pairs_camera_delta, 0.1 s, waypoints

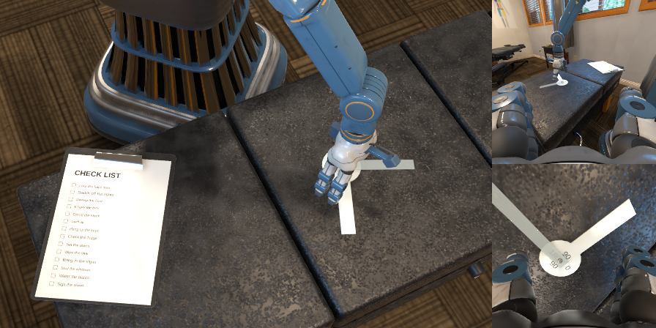R 200 7 1199, 3 55 83, -65 65 -40, 115, tips 0 -71 116, 15 70 117, -15 70 117. L 277 -470 1272, -38 84 -39, -93 -35 14, 115, tips 0 72 116, 15 -71 117, -15 -71 117. Camera 1108, 2 -48 -88

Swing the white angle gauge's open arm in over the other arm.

R: position x=+8 y=-7 z=+10 rotation rx=+7.1 ry=-3.3 rz=+5.9 thumb thumb_x=+0 thumb_y=+0 thumb_z=+0 middle middle_x=+0 middle_y=+0 middle_z=+0 | L: position x=+0 y=+0 z=+0
